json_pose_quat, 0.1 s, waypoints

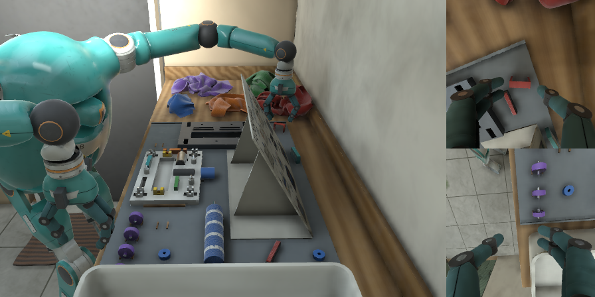R 499 -320 132, 0 -1 -100, 87 50 -1, 56, tips 0 -37 146, 12 36 146, -12 36 147. L 552 517 66, 1 0 -100, 99 12 1, 54, tips 0 36 145, 12 -35 147, -12 -35 146. Base. Camera 985 -627 606, -44 75 -49, 86 51 0
{"right": {"position": [0.499, -0.320, 0.132], "rotation": [0.002, 0.500, 0.866, -0.006], "gripper": 0.056, "thumb": [0.000, -0.037, 0.146], "index": [0.012, 0.036, 0.146], "middle": [-0.012, 0.036, 0.147]}, "left": {"position": [0.552, 0.517, 0.066], "rotation": [0.003, 0.662, 0.750, 0.002], "gripper": 0.054, "thumb": [0.000, 0.036, 0.145], "index": [0.012, -0.035, 0.147], "middle": [-0.012, -0.035, 0.146]}, "base": [0.000, 0.000, 0.000]}

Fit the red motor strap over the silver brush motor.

{"right": {"position": [0.499, -0.320, 0.133], "rotation": [0.001, 0.495, 0.869, -0.004], "thumb": [0.000, -0.038, 0.145]}, "left": {"position": [0.552, 0.516, 0.043]}}
